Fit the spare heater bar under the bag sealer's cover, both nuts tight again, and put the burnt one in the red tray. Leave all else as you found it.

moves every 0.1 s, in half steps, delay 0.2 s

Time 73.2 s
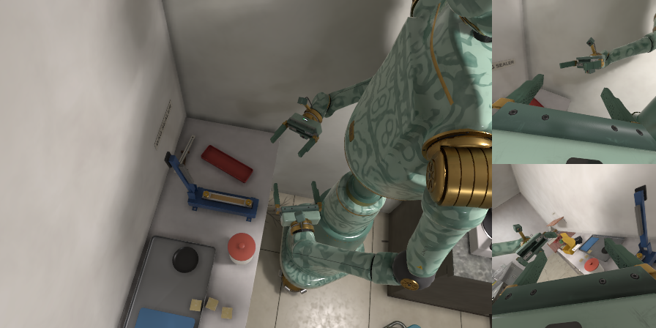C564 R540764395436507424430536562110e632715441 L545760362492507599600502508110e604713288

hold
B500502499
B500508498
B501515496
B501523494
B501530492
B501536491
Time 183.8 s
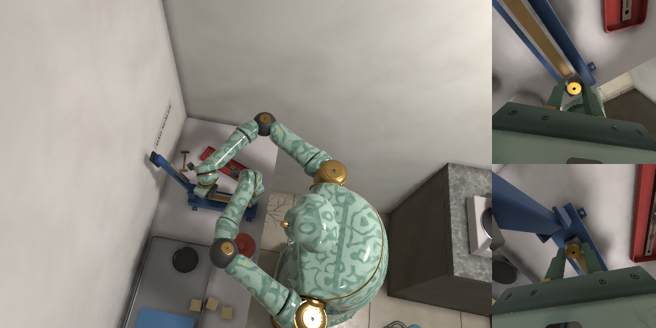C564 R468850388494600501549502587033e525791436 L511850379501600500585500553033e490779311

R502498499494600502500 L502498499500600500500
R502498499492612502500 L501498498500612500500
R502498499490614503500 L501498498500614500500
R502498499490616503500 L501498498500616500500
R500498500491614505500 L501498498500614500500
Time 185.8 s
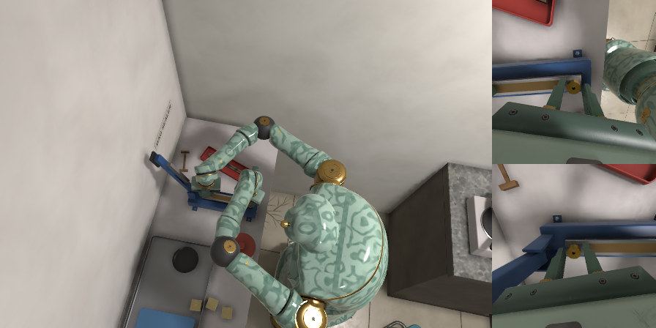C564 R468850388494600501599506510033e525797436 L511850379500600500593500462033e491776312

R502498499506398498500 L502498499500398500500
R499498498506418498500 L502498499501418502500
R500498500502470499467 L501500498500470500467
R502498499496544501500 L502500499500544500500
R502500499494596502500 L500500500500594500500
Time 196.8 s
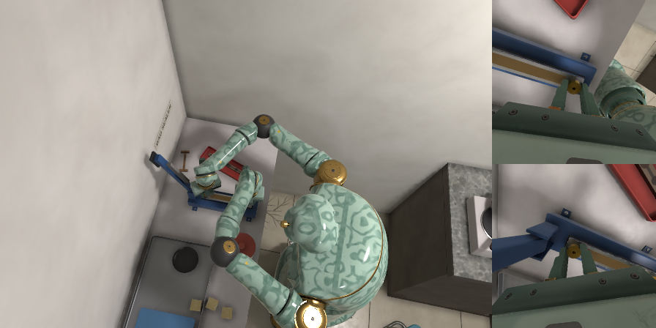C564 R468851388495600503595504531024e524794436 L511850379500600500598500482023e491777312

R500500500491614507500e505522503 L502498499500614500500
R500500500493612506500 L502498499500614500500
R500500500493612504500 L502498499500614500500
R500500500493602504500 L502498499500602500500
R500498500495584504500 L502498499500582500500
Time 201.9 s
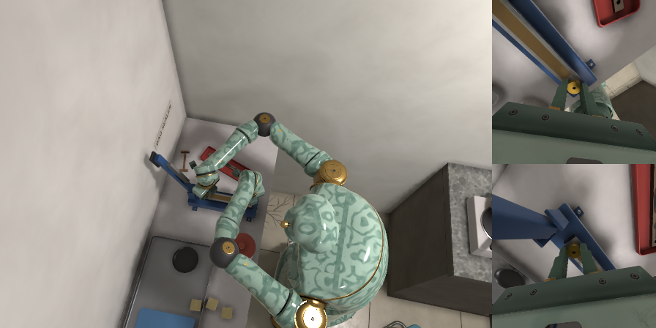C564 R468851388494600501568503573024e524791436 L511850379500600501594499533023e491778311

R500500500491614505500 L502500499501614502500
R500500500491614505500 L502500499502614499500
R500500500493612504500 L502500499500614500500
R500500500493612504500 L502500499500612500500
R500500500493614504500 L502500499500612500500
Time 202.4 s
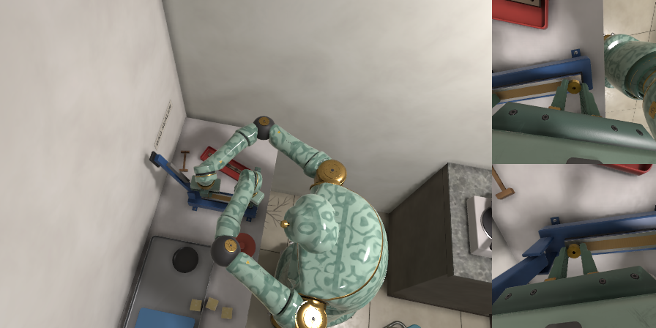C564 R468851388495600501598505478024e524797436 L511850379500600500576500435023e492775312

R500498500492604502500 L502500499500604500500
R500498500494582502500 L504500499500584500500
R500498500498528501510 L504500499500530500510
R500498500502456501509 L504500499500456500500
R502500499506406500500 L500498500500404500500e495510495
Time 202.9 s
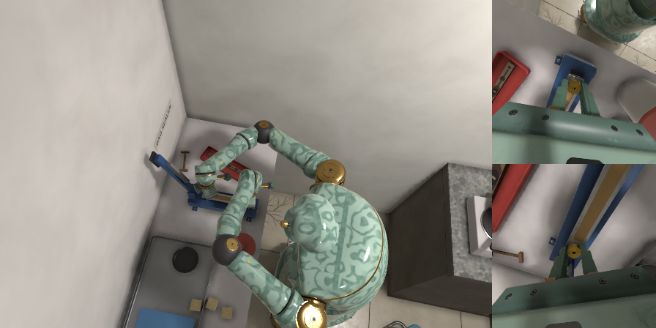C564 R468851388494600501540504408023e525804435 L511850379500600500492500400023e493774312

R502500499508388498500 L500498500500388500500
R502498499508386498500 L500498500501386502500
R502498499508386500500 L500500500501386502500
R502498499508386500500 L502500499500386500500
R502498499508386500500 L501498498502386499500
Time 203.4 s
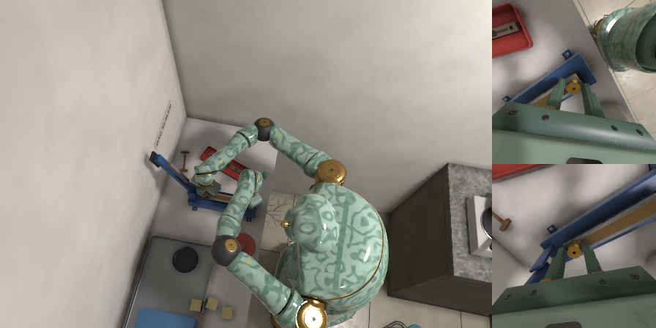C564 R468851388494600501591506459032e525799436 L511850379500600500561500421033e492775312

R500498500508386498500 L499498498500386500500
R500498500508388498500 L500498500500386500500
R502500499508400500500 L502500501500398500500
R502500499506418500500 L502500499500418500500
R502498499502472499468 L500498500500472500467
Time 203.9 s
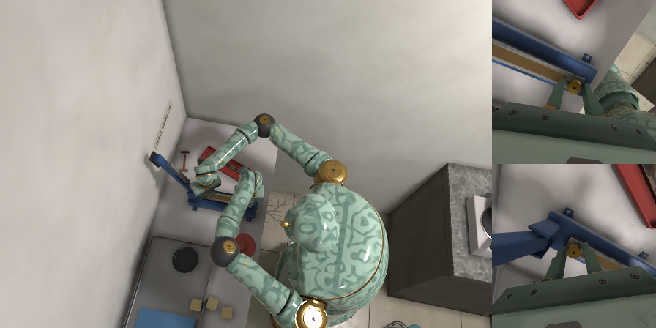C564 R468851388494600501581504558032e524792436 L511850379500600500599500513033e491777312

R500498500496544501500 L500498500500544500500
R500498500492594502500 L502500499501594502500
R500498500492612502500 L502500499501612502500
R500498500490614503500 L501500498500614500500
R500498500491616505500 L501500498500614500500
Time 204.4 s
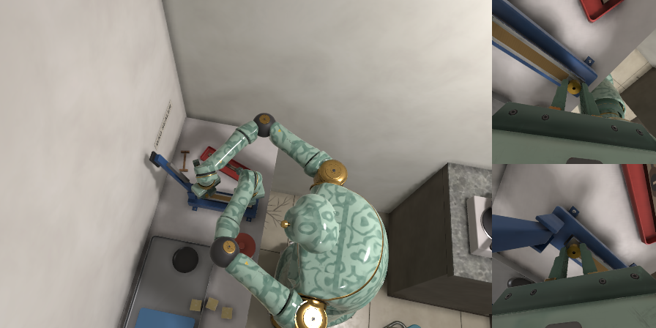C564 R468851388494600502581504559023e524792436 L511850379500600500599500513023e491777312

R500498500491614505500 L501500498500614500500
R500498500493614504500 L502500499501616502500
R500498500493612504500 L502500499501614502500
R500498500493614504500 L502500499500614500500
R500498500493602504500 L502500499500602500500
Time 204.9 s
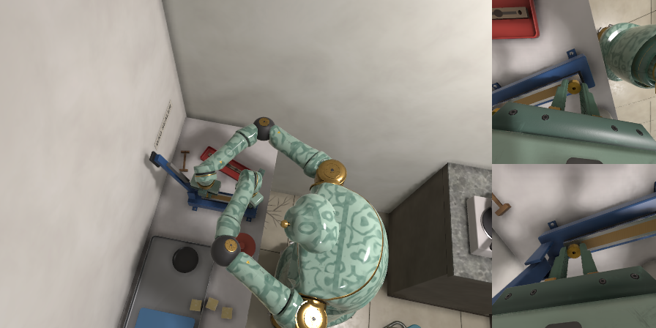C564 R468851388495600501591505460023e524799435 L511851379500600500561500421023e492775312

R500498500495582504500 L501500498500582500500
R500498500498530501510 L501500498500530500510
R500498500504456499500 L501500498500456500500
R500498500506404500500 L502498499500406500500e496510499
R502500499508388500500 L500498500500388500500
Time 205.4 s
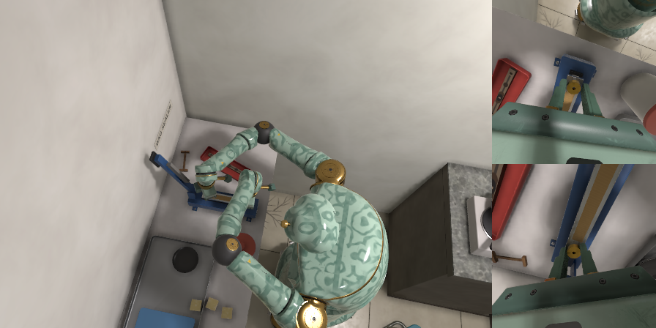C564 R468851388494600501538503408029e525804435 L511851379500600500491500400033e493774312

R502500499508388498500 L500498500500386500500
R502498499508386498500 L500498500500386500500
R502498499508386498500 L502500499500386500500
R502500499508386500500 L502500499500386500500
R501500498508388500500 L502498499500386500500
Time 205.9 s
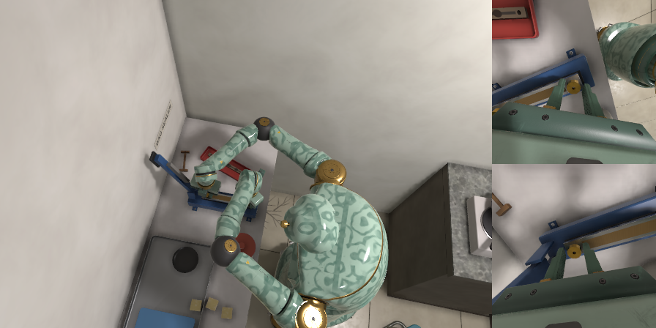C564 R468851388494600501598506479033e525798436 L511851379501600500576500435033e492776312

R502498499508388500500 L500498500500386500500
R502498499508398498500 L500498500501396502500
R502498499506418498500 L502500499500418500500
R500498500504446499500 L502500499500446500500
R500498500500474500500 L500498500500476500500
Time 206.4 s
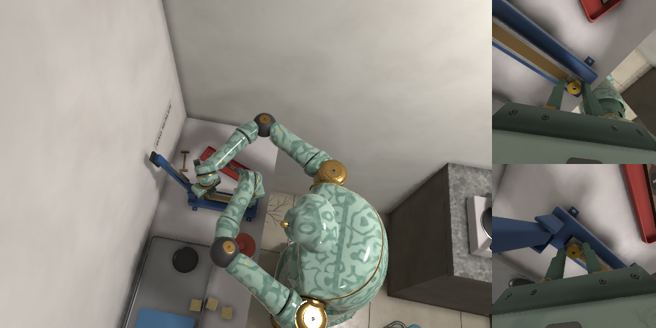C564 R468851388494600502570503572033e524791436 L511851379500600500595500531033e491777311

hold
hold
hold
R502500499500526500467 L502500499500524500467
R502500499496570501500 L502500499500568500500
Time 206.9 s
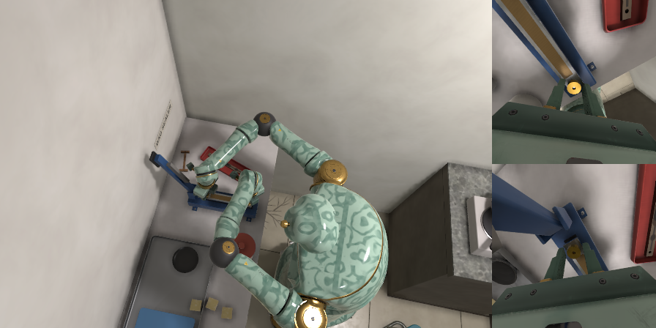C564 R468851388494600501549502587033e525790436 L511850379500600500585500553033e491778311

R502498499494602502500 L502500499500602500500
R502498499492612502500 L502500499501612502500
R502498499490612503500e503518503 L502500499501612502500
R500498500488614503500 L502500499500614500500
R500498500491614505500 L502500499500614500500
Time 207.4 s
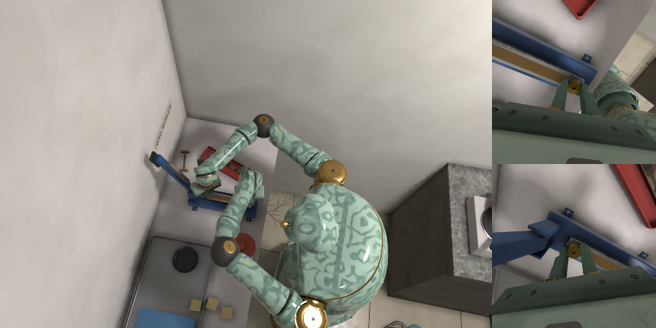C564 R468851388495600503591504540023e524793435 L511851379500600500600500493023e491776312

R500498500493614504500 L502500499500614500500
R500498500493612504500 L502500499501614502500
R500498500493614506500 L502500499501614502500
R500498500493602506500 L502500499500602500500
R500498500495584504500 L502500499500584500500
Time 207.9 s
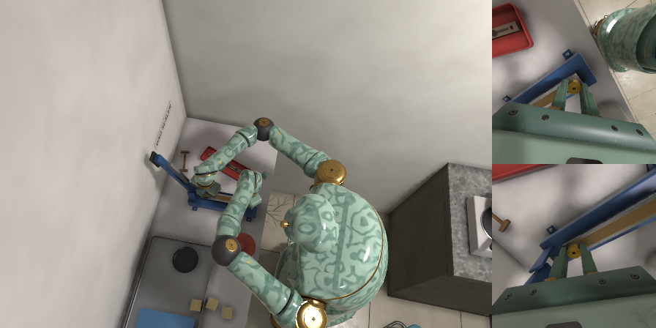C564 R468851388495600501581505441023e524799435 L511851379500600500543500410023e492774312

R500498500499530502510 L502500499500530500510
R500498500504456501500 L502500499500456500500
R502498499506404498500 L502500499500406500500e495510497
R502498499508388498500 L501498498500388500500
R502500499508386500500 L499498498500384500500
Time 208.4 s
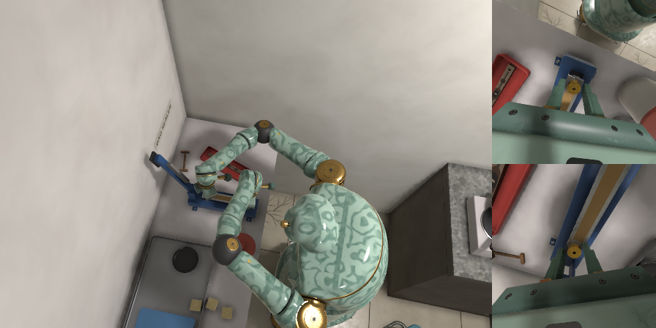C564 R468851388494600502550505414033e525802435 L511851379500600500504500400033e493774312

R502500499508388500500 L500498500501388502500
R502498499508388498500 L500498500501388502500
R499498498508386498500 L502498499500386500500
R499498498508386498500 L502500499500386500500
R502498499508386500500 L500500500500386500500
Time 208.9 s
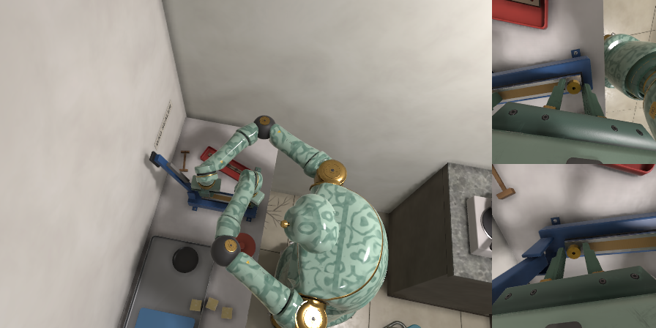C564 R468851388494600501600506499033e525796436 L511851379500600500588500452033e492776312

R502498499506398500500 L500498500500398500500
R502498499506418498500 L500498500500416500500
R500498500502472499467 L502498499500470500467
R500500500496544501500 L502500499500544500500
R500500500492594502500 L502500499500596500500
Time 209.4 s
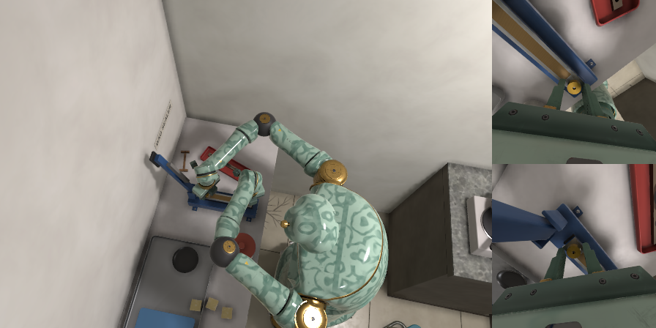C564 R468851388494600501559502581033e524790436 L511851379500600500590500543033e491778312

R500500500492610502500 L502500499500612500500
R500500500490616503500 L502500499501614502500
R500500500490614503500 L502500499500614500500
R500500500491614505500 L502500499500612500500
R500500500491614505500 L502500499500614500500
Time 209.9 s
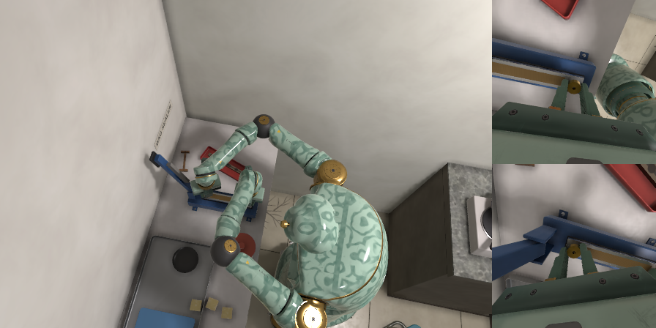C564 R468851388495600502598504520023e524794435 L511851379500600500596500472023e492776312

R500500500493614506500 L502500499500614500500
R500500500493614504500 L502500499500614500500
R500500500493602504500 L502500499500602500500
R500500500495582504500 L502500499500582500500
R500500500499530502510 L502500499500530500510
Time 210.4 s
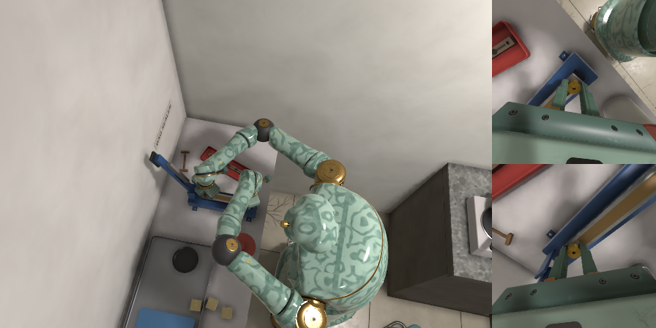C564 R468851388495600501566504425023e524801435 L511851379500600500524500403023e493774312

R500498500504456501500 L502500499500456500500
R502498499508404500500 L502500499500406500500e495510497
R500498500508388500500 L501498498500388500500
R502500499508388500500 L499498498500386500500
R502498499508388498500 L500498500500386500500
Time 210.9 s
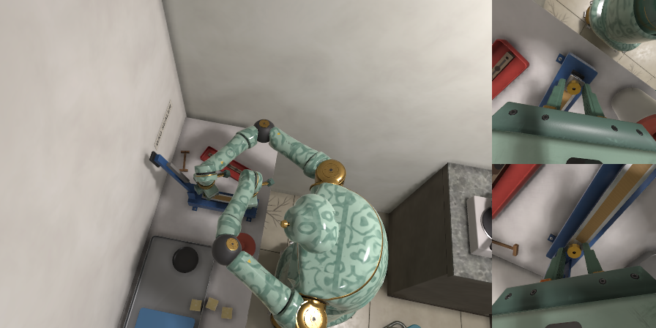C564 R468851388494600501567505426033e525801436 L511851379500600500524500403033e492774312

R502498499508386498500 L500498500500386500500
R500498500508386500500 L500498500501386502500
R500498500508386500500 L502500499501386502500
R502498499508388498500 L502500499500386500500
R501498498506398498500 L500498500500398500500
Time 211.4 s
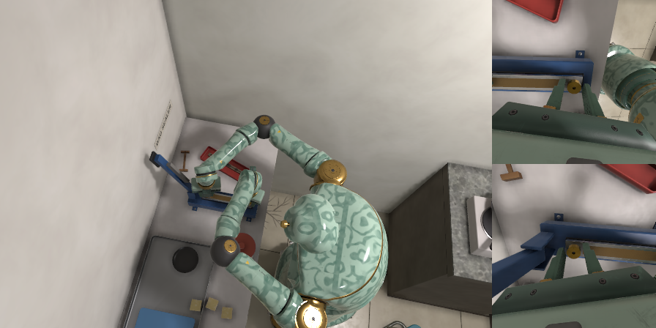C564 R468851388494600502598506521033e525795436 L511851379500600500596500472033e492776312

R499498498506416498500 L500498500500418500500
R500498500502470499467 L502498499500470500467
R502498499496546501500 L502500499500544500500
R502500499492596502500 L502500499500594500500
R502500499492612502500 L502500499500614500500
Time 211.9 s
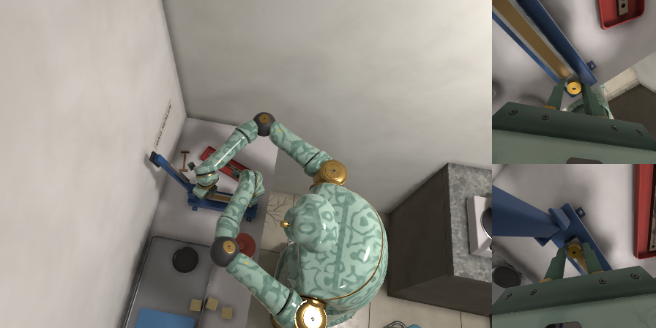C564 R468851388494600502557502582025e524790436 L511851379500600500589500545030e491777312

R500500500492596502500 L502500499500598500500
R502498499502472499500 L502498499500470500500
hold
hold
hold
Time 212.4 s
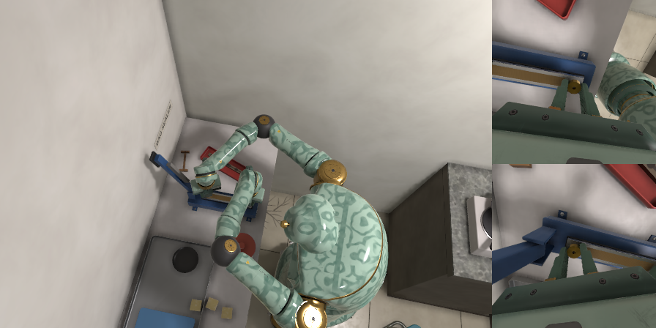C564 R468851388495600502592504539023e524793436 L511851379500600500600500492023e492776312

hold
L502498499500510500500
L502498499500544500500
L502498499500578500500
L502498499500598500500
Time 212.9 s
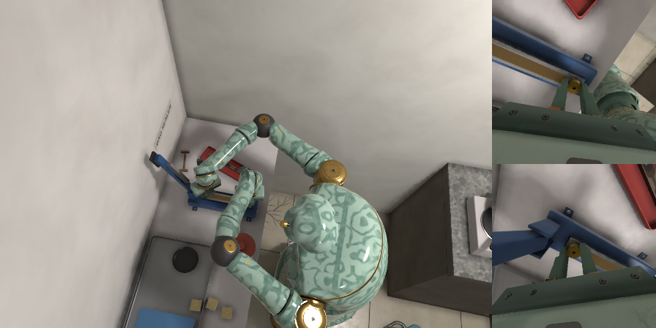C564 R468851388495600502586503551023e524792436 L511851379500600500600500499023e492776312

R502498499500500500500 L502498499500488500500
hold
hold
hold
hold
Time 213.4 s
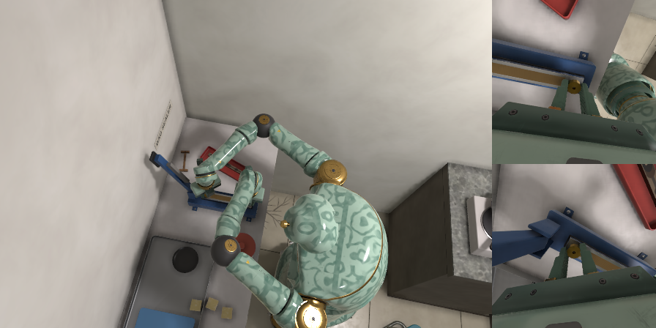C564 R468851388495600502586503551023e524792435 L511851379500600500598500481023e492775312

R502498499499516502500 L502498499500514500500
R503498497497532503500 L502498499500530500500
R503498497495538504500 L502498499500540500500
R501496498494536502500 L502498499502538499500
R501496498496526501500 L501498498502526499500
hold
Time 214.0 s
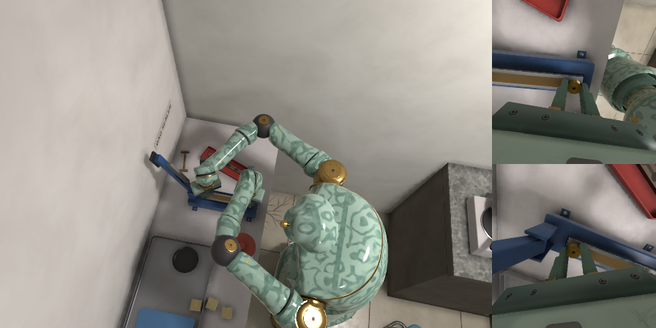C564 R468851388494600502593504536023e524793436 L511851379500600500594500466023e492775312

hold
R502496499499504502510 L502498499501502502516
hold
hold
hold
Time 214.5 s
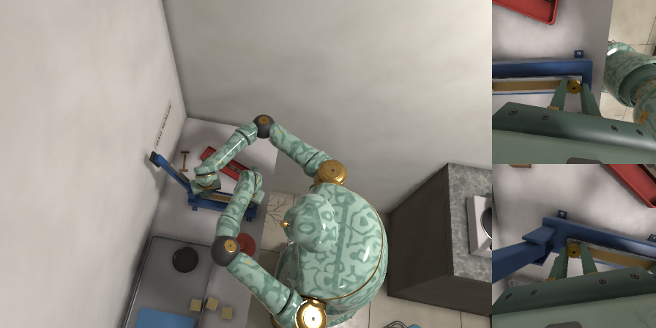C564 R468851388495600502596504526032e524794436 L511851379500600501590500456038e492775312

R500500500500496500500 L500496500
R502500499502476499500 L502480499
R502498499502450501500 L503458495500502500508
R501498498504426501500 L510438483505504503500
R499498498506412500500 L520428467513506509515
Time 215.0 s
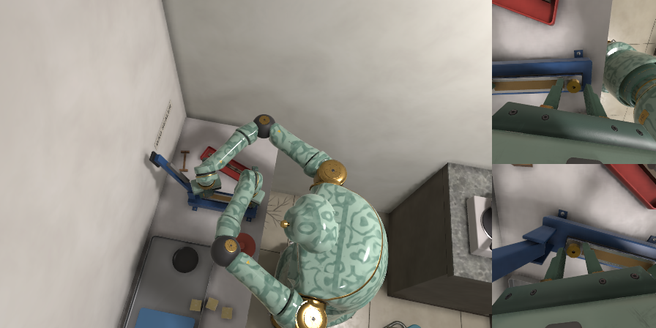C564 R468851388494600501595505532033e524794436 L511849379500600501590501455039e492774312

R501498498506420498500 L529436448521508515500
R502494499504440499500 L536448436525510516513
R502480499502466499500 L537456433525512516500
R502460499502488501500 L534462438523512516505
R494436502504494507500 L528472452518508513500
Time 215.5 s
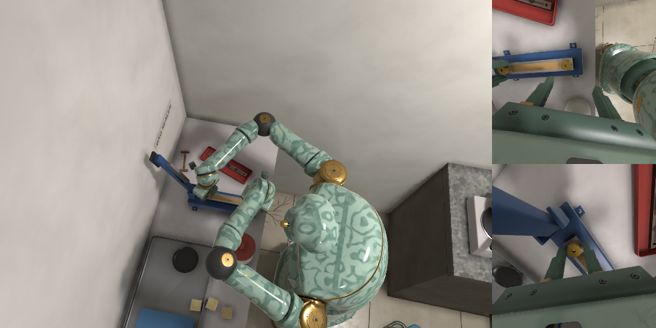C564 R468850388494600501554502584033e524790436 L516833369491598515586515451074e489761298

R483418505506490515505 L520480469512506507500
R471412506509484523500 L510490485505502503500
R463414509510480526504
R460416507512480528500
R459418508512480528504
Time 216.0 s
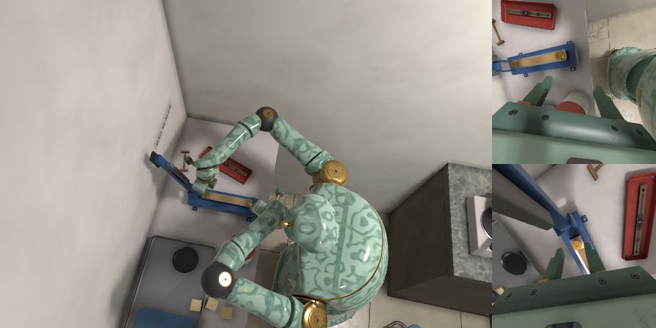C564 R465834389484599504543503590038e526780436 L522826358484594531580531449079e488754287

R458418506512480528500
R460422507510482526500
R460434507509484523500
R462452507507488517500
R459480508505494511500
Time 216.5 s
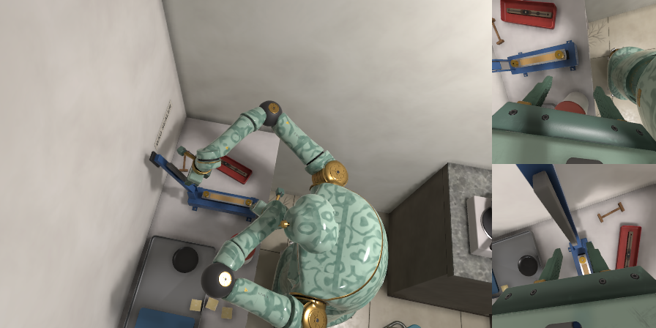C564 R453812391459591509525502597046e528770435 L522826358483594530580531449079e488754287

R459502508502498506500
R462514507
R470512504
R484506502
hold
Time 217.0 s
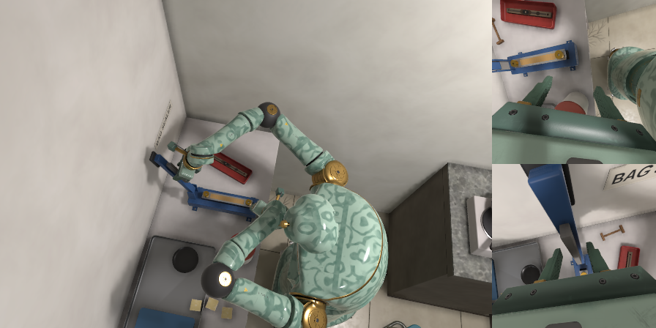C564 R443808393451587510519500598046e526770432 L522826358484594530580530449079e488754287

R500498500
R502498499500500500460
R502498499500500500460
R502498499500500500460
R502498499500500500490
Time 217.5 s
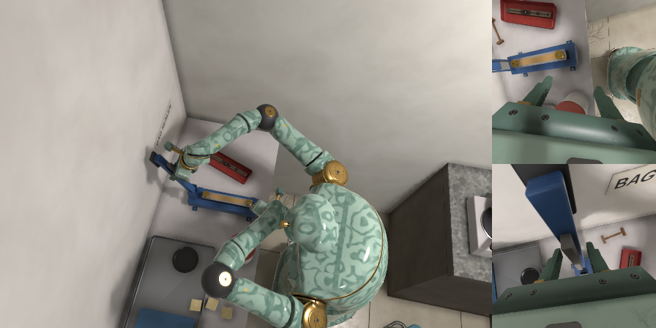C564 R440809393451587510519500598031e524771431 L522826358483594530580530449079e488754287

R502498499501500502490
R508496498502500506490
R512494497503500510500
R515494496503500512500
R515494496503498512500
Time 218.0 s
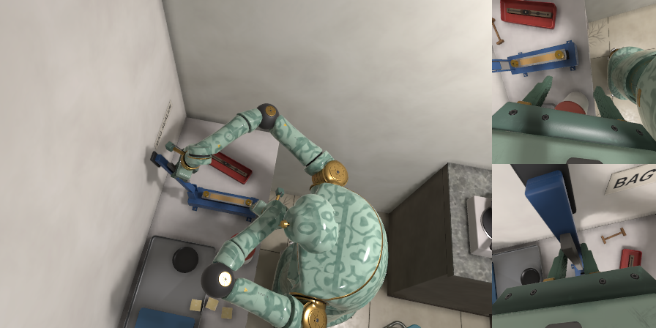C564 R441808393449585510520500598026e525771432 L522826358484594530580530449079e488754287

R518494497503498512500
R518494497503498512500
R518494497503498512500
R517494495503498512500
R517494495503498510500
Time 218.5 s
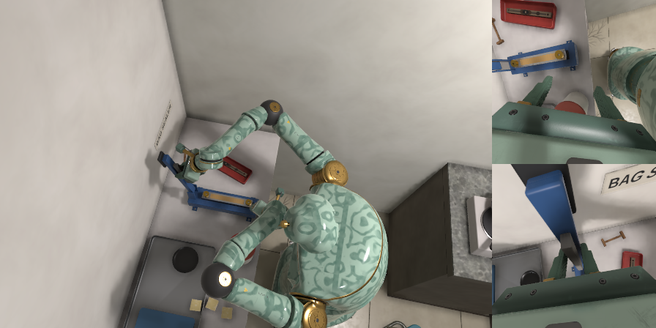C564 R445807392439579512520500598026e529772436 L522826358484594530580530449079e488754287

R515496496502498508500
R510496497501498504500
hold
hold
R503498497500498500522
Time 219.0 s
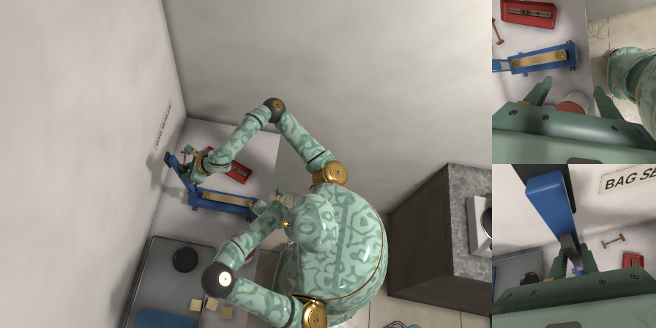C564 R448807392433573513520500598026e532772439 L522826358484594530580530449079e488754287

hold
hold
hold
R508500500
R524498497
R546498495500500500503
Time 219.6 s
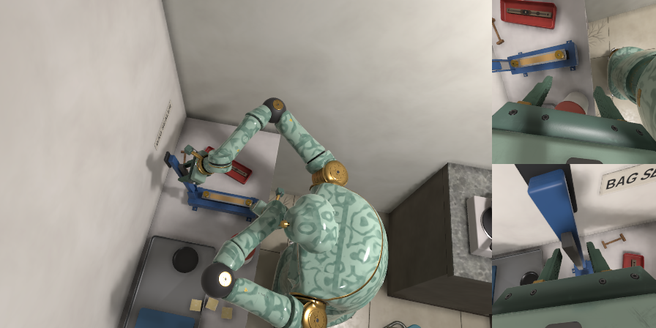C564 R448807392433573513519500598048e532772439 L522826358484594530580530449079e488754287

R565498496
R571496507499500498513
R567494524
R554494530500500500506
R538494524
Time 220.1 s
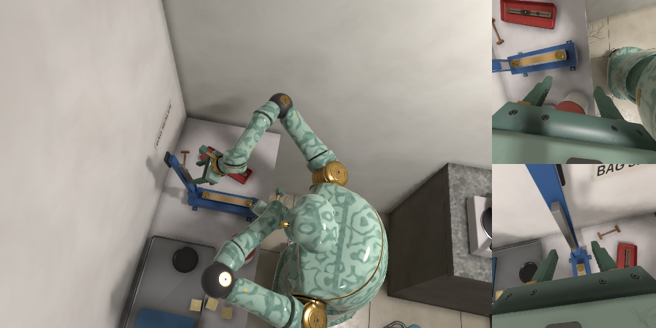C564 R462806392433574513519500598064e538771444 L522826358484594530580530449079e488754287

R523496514
R510498507
hold
hold
hold
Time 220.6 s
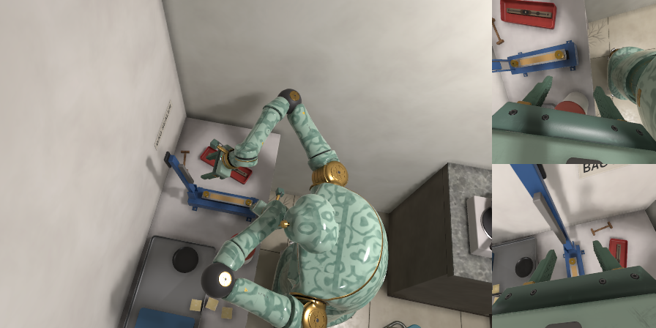C564 R470805397433573513519500598070e546772449 L522826358484594530580530449079e488754287

hold
hold
hold
hold
hold
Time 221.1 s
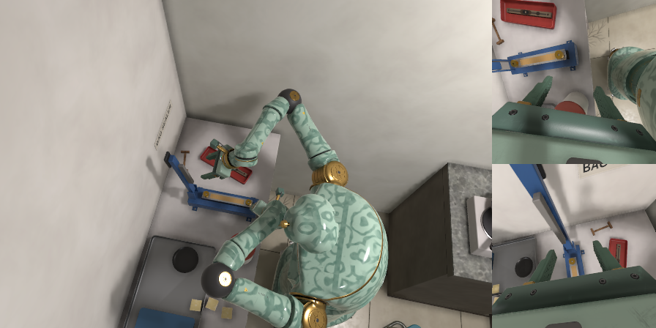C564 R470805397433573513519500598070e546772449 L522826358483594530580530449079e488754287

hold
hold
hold
hold
hold
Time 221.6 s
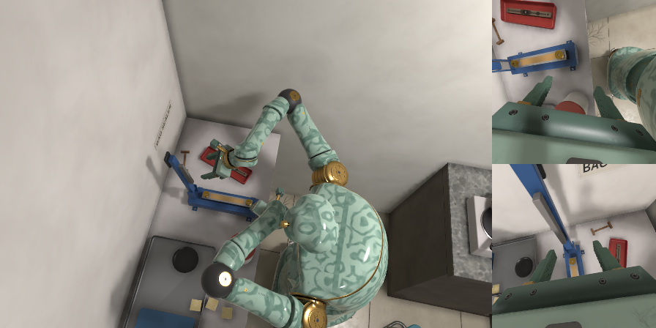C564 R470805397433573513519500598070e546772449 L522826358483594530580530449079e488754287

done
